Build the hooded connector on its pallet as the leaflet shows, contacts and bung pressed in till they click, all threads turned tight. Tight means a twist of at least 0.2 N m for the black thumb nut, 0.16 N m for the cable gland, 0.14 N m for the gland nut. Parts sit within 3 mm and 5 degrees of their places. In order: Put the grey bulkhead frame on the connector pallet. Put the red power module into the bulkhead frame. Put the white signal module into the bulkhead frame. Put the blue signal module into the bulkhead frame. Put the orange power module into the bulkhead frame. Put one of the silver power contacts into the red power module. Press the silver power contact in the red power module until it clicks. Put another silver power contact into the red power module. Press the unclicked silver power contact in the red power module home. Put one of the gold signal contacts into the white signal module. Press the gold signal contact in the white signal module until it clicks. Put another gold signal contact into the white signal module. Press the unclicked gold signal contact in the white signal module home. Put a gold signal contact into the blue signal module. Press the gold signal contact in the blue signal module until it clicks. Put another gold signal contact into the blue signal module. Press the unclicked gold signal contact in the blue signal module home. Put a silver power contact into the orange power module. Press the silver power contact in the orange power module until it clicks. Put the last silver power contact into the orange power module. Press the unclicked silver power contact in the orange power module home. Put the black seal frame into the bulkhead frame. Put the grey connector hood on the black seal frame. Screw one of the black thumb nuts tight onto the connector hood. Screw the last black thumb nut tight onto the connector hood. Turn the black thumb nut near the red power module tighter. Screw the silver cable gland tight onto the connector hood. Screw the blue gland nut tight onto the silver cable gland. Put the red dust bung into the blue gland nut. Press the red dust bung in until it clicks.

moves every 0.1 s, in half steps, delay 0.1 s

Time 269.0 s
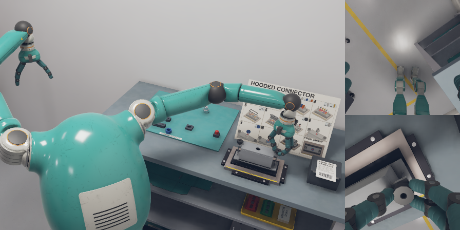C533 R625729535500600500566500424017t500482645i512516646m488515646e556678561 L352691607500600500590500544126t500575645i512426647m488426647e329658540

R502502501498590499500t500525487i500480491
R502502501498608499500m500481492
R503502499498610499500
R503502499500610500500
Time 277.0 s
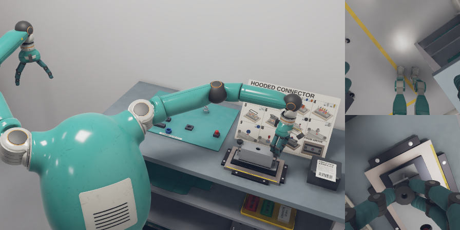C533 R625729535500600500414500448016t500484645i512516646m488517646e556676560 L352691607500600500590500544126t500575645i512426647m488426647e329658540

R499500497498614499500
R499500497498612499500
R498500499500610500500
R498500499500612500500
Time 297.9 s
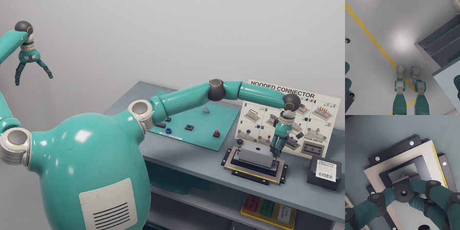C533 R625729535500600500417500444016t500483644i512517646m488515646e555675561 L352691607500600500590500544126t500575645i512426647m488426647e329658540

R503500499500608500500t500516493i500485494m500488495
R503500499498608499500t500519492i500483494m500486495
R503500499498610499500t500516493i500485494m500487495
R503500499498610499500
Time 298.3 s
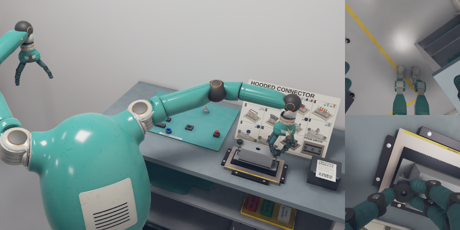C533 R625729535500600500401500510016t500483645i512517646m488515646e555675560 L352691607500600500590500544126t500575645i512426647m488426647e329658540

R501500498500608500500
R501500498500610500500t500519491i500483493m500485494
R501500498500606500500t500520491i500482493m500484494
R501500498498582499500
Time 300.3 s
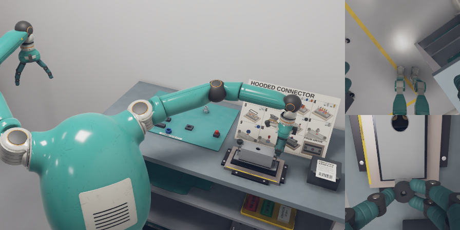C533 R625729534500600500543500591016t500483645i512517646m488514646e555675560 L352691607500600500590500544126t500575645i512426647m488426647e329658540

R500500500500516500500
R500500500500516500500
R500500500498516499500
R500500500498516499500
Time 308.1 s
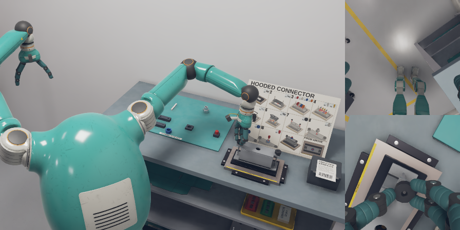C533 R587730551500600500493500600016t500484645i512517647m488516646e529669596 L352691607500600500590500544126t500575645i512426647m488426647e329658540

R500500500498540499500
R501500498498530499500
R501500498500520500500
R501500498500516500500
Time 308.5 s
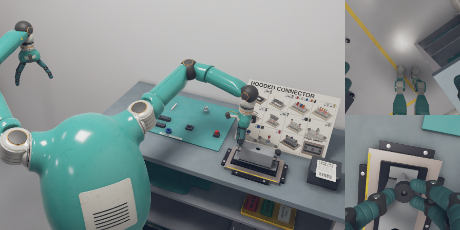C533 R587730551500600500520500598016t500484645i512517646m488516646e529670597 L352691607500600500590500544126t500575645i512426647m488426647e329658540

R501498498500516500500
R500498500500516500500
R500500500500516500500
R500500500498516499500
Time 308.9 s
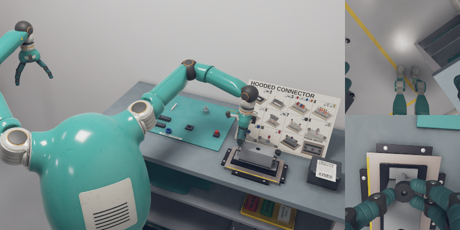C533 R587730551500600500531500595016t500484645i512517646m488516646e529670596 L352691607500600500590500544126t500575645i512426647m488426647e329658540

R500498500500514500500
R500500500500514500500
R501500498500516500500
R501498498500516500500
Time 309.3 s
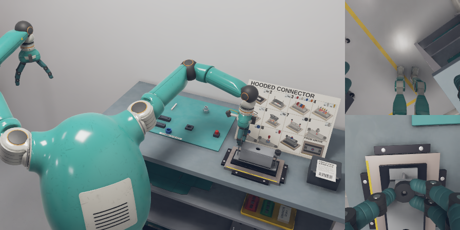C533 R587730551500600500542500591016t500484645i512517646m488515646e529670597 L352691607500600500590500544126t500575645i512426647m488426647e329658540

R500500500500516500500
R500500500500516500500
R500498500500516500500
R500498500500516500500
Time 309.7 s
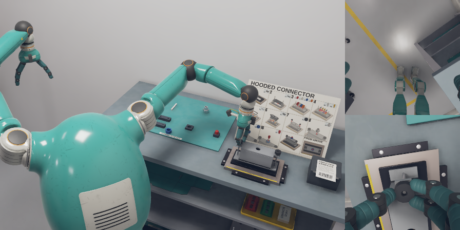C533 R587730551500600500550500587016t500484645i512517646m488515646e529670597 L352691607500600500590500544126t500575645i512426647m488426647e329658540

R500500500498516499500
R500500500498516499500
R500498500500516500500
R500500500500494500500
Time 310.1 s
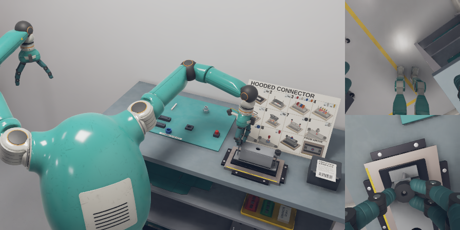C533 R587730551500600500560500580016t500484645i512517646m488515646e529671597 L352691607500600500590500544126t500575645i512426647m488426647e329658540

hold
R500500500500496500500
hold
hold
Rt500513495i500489497m500490497
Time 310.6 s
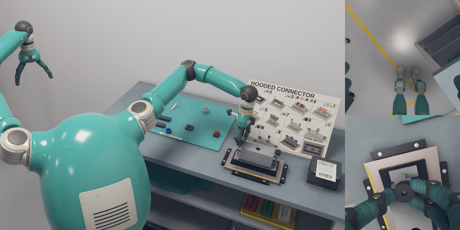C533 R587730551500600500556500583017t500483645i512518647m488516646e529671597 L352691607500600500590500544126t500575645i512426647m488426647e329658540

Rt500501500i500499500m500499500
Rt500499500i500501500m500501500
Rt500498500i500503500m500502500
Rt500497499i500504499m500503499
Rt500492500i500508500m500508500
Rt500490500i500509500m500511500
Rt500493500i500506500m500508500
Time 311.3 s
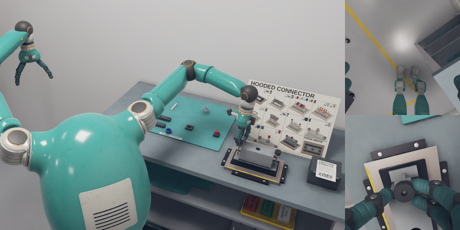C533 R587730551500600500557500582030t500476645i512524647m488522646e529671597 L352691607500600500590500544126t500575645i512426647m488426647e329658540

Ri500502500m500504500
Rt500499500
hold
hold
R486496512500488500500t500496500i500503500m500503500
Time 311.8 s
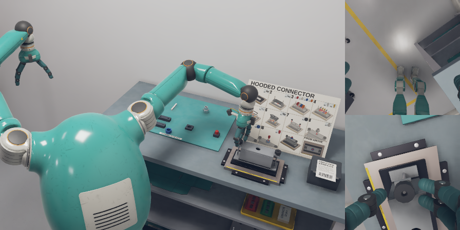C533 R587730551500600500557500582040t500471645i512528647m488528646e529671597 L352691607500600500590500544126t500575645i512426647m488426647e329658540

R469492526500474500500
R450488541500456500500m500503500
R432486556500440500500
R421488568500428500500
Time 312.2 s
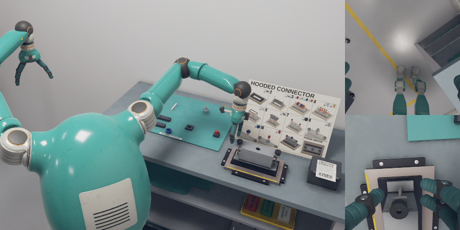C533 R579728557501600500535500594046t500468645i512530647m488530646e522670602 L352691607500600500590500544126t500575645i512426647m488426647e329658540

R413488576500420500500
R416492584499416502500
R428496591499414502500
R453500604501416503500
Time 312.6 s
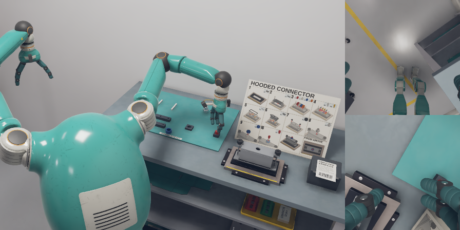C533 R561726574501600500476501597046t500468645i512531647m488531646e499668611 L352691607500600500590500544126t500575645i512426647m488426647e329658540

R477500614501418503500
R496502620500422500500
R506506622500424500500
R509514621502426501500
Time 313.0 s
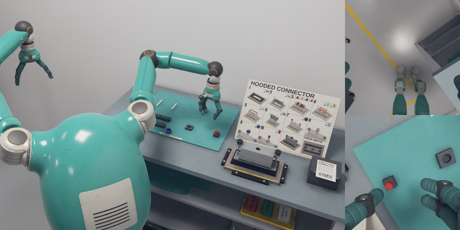C533 R557727602500600499421501561046t500468645i512531647m488531646e484667613 L352691607500600500590500544126t500575645i512426647m488426647e329658540

R510522619502428501500
R511528616503432499500
R512534614503432499500
R511538607502436501500
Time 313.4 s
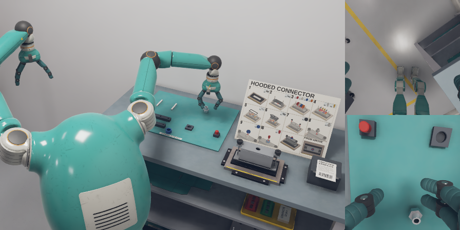C533 R559732625500600499402500519046t500468645i512531647m488531646e485668613 L352691607500600500590500544126t500575645i512426647m488426647e329658540

R511536596502444501500
R510532578503454499500
R506526561503462499500
R505518544503474499500
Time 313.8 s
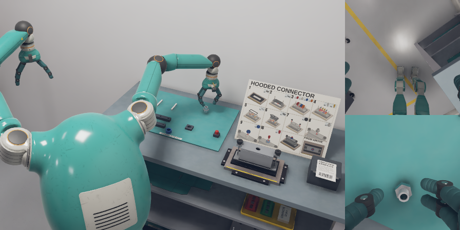C533 R561740645500600499403500475046t500468645i512531647m488531646e494675614 L352691607500600500590500544126t500575645i512426647m488426647e329658540

R505512528503484499500
R503506514502492501500
hold
R501500498500500500500
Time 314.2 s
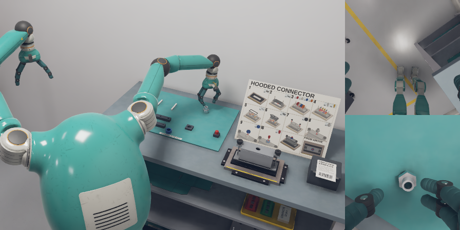C533 R561741649500600500405500468046t500468645i512531647m488531646e496677614 L352691607500600500590500544126t500575645i512426647m488426647e329658540

hold
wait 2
R496516500500498500500
R491532501
R491542501500498500500
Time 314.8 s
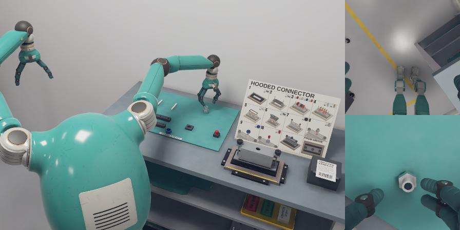C533 R561744649500600500406500467046t500468645i512531647m488531646e495678614 L352691607500600500590500544126t500575645i512426647m488426647e329658540

R491544501501498498500
R496538500
R497526501
R500512500
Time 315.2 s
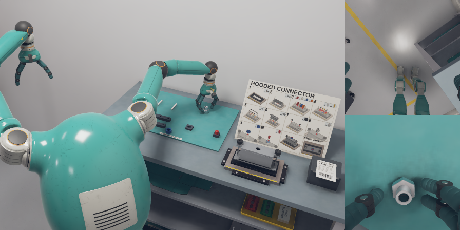C533 R559752649500600500406500466046t500468645i512531647m488531646e494682615 L352691607500600500590500544126t500575645i512426647m488426647e329658540

hold
hold
R500500500t500504500i500496500m500496500
Ri500495500
Rt500504500i500495500m500495500
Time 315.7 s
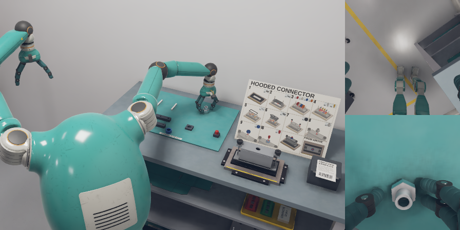C533 R559753649501600500406501466043t500469645i512529647m488529646e494682615 L352691607500600500590500544126t500575645i512426647m488426647e329658540

Rt500504500i500495500m500496500
Rt500504500i500495500m500496500
Rt500504500i500495500m500496500
Rt500504500i500495500m500496500
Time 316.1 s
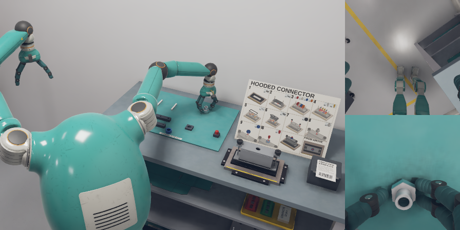C533 R559753649500600500406500466033t500474645i512523647m488524646e494682615 L352691607500600500590500544126t500575645i512426647m488426647e329658540

Rt500504500i500499500m500496500
Rt500504500i500501500m500496500
Rt500499500m500499500
Rt500507498i500492498m500494499
Rt500516494i500485495m500488496
Rt500523490i500481493m500482493
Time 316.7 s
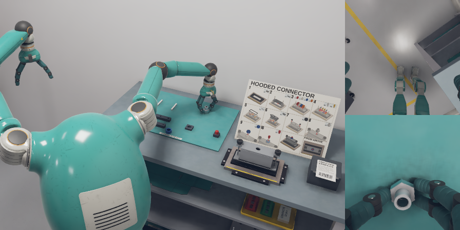C533 R559753649500600500406500466027t500478645i512521647m488521647e494682615 L352691607500600500590500544126t500575645i512426647m488426647e329658540

Rt500519492i500485494m500485494
Rt500515494i500487496m500488496
Rt500515495
hold
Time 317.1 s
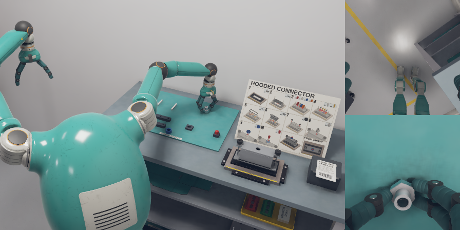C533 R559753649500600500406500466023t500479645i512520646m488520646e494682615 L352691607500600500590500544126t500575645i512426647m488426647e329658540

hold
R500494500
R498488499
R498480499
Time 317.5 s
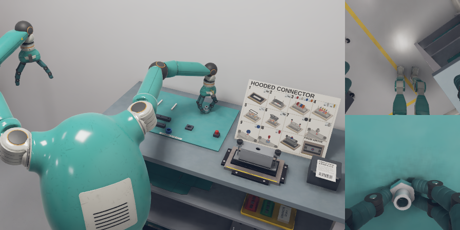C533 R559752649500600500406500466023t500479645i512519646m488520646e494682615 L352691607500600500590500544126t500575645i512426647m488426647e329658540

R500474500
R500470500499500502500
R500472500t500518493i500485495m500487495
Rt500520492i500484495m500485495
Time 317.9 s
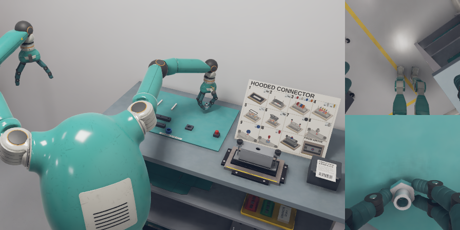C533 R559747649500600500406500466023t500479645i512519646m488520646e494679615 L352691607500600500590500544126t500575645i512426647m488426647e329658540

R500494500t500522491i500482494m500483494
hold
Ri500482493
R501498498500498500500
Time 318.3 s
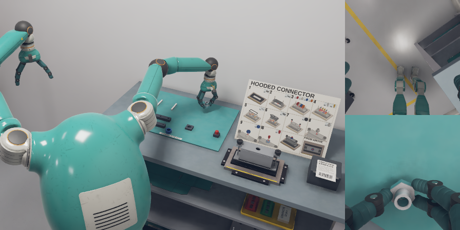C533 R559746649500600500406500466023t500480645i512519647m488519646e494678615 L352691607500600500590500544126t500575645i512426647m488426647e329658540

R503486488500494500500
R504470476500490500500
R505452459500484500500
R508438445500478500500
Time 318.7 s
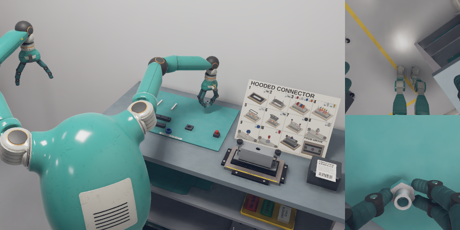C533 R560741646500600500408500461023t500480645i512519647m488519646e493676614 L352691607500600500590500544126t500575645i512426647m488426647e329658540

R512430431500472500500
R514428421500468500500
R515434415500466500500e497440477 Le500500500
R514444410499464502500
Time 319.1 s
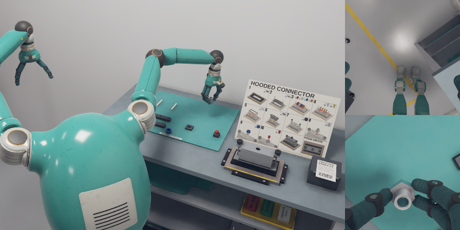C533 R562726630500600501418500442023t500480645i512519646m488519646e491665612 L352691607500600500590500544126t500575645i512426647m488426647e329658540

R516462407497462501500
R518478408498462499500
R521490411500462500500
R525498415500462500500
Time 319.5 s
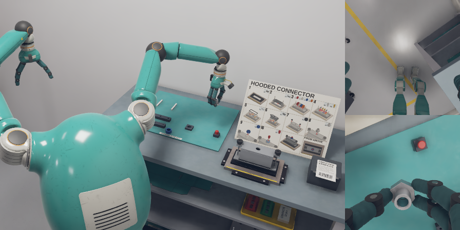C533 R566719608500600501440500420023t500480645i512519646m488519646e493653606 L352691607500600500590500544126t500575645i512426647m488426647e329658540

R531502418498462499500
R534500421498462499500
R539500423500462500500
R540500426499462502500
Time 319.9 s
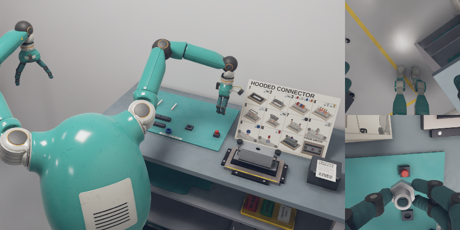C533 R574719591500600500465500406023t500480645i512519646m488519646e501648600 L352691607500600500590500544126t500575645i512426647m488426647e329658540

R544502428500462500500
R545502430500462500500
R547504431498462499500
R549506432498462499500
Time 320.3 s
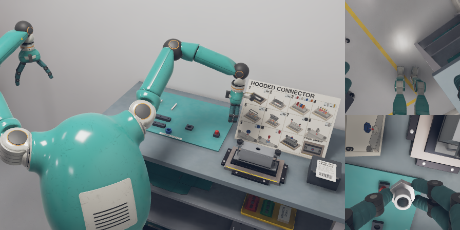C533 R582719578499600500489500401023t500480645i512519646m488519646e510646595 L352691607500600500590500544126t500575645i512426647m488426647e329658540

R547510431500462500500
R547512431500462500500e558522477
R547512431500462500500e560536482
R547514431501462498500e561542480
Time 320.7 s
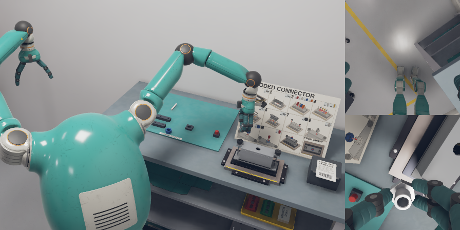C533 R593721561499600500520500402023t500480645i512519646m488519646e526650588 L352691607500600500590500544126t500575645i512426647m488426647e329658540

R544516434501464498500e557538474
R539516439500466500500
R533514449500472500500
R528512460500478500500
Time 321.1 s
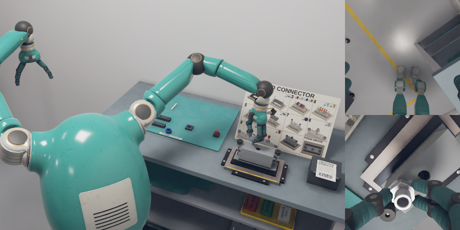C533 R602725547500600500544500410023t500480645i512519646m488519646e537657582 L352691607500600500590500544126t500575645i512426647m488426647e329658540

R521508472500484500500
R512506481501488498500
R506502492
R502500496
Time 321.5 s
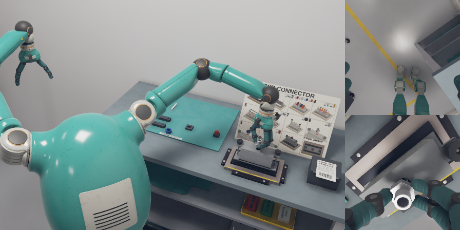C533 R605726543500600500552500414023t500480645i512519646m488519646e541660579 L352691607500600500590500544126t500575645i512426647m488426647e329658540

hold
hold
R500502500
R502504501
R502508501
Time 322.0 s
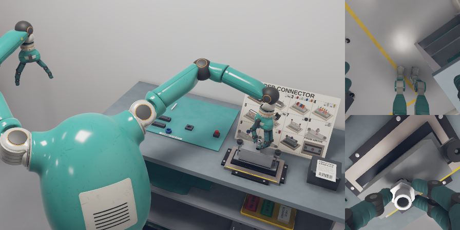C533 R606727543500600500552500414023t500480645i512519646m488519646e541660579 L352691607500600500590500544126t500575645i512426647m488426647e329658540

R502510501
R500508500
R500508500
R500508500
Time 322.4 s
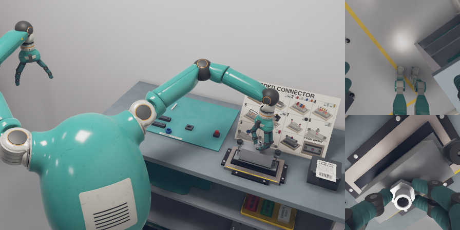C533 R606728543500600500551500414023t500480645i512519646m488519646e541661579 L352691607500600500590500544126t500575645i512426647m488426647e329658540

R500508500
R500508500
R500508500
R500500500
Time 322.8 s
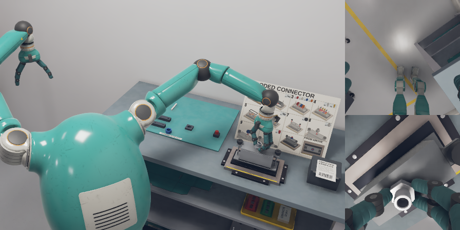C533 R606729543501600500552500414023t500480645i512519646m488519646e541661579 L352691607500600500590500544126t500575645i512426647m488426647e329658540

hold
hold
hold
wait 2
R500500500499544502500t500523489i500481492m500482493
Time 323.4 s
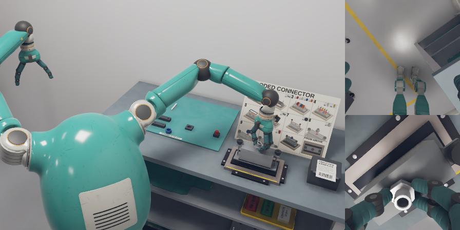C533 R606729543501600500552500414023t500480645i512519646m488519646e541661579 L352691607500600500590500544126t500575645i512426647m488426647e329658540

R500500500499590502500t500524489i500480492
R500502500498608499500m500481493
R500502500498608499500
R500502500500608500500
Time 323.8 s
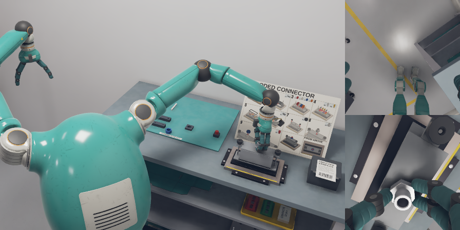C533 R606729543500600500502500400022t500480645i512519646m488519646e542662579 L352691607500600500590500544126t500575645i512426647m488426647e329658540

R502502501500610500500
R502502501498610499500
R503502499498608499500
R501502498498608499500
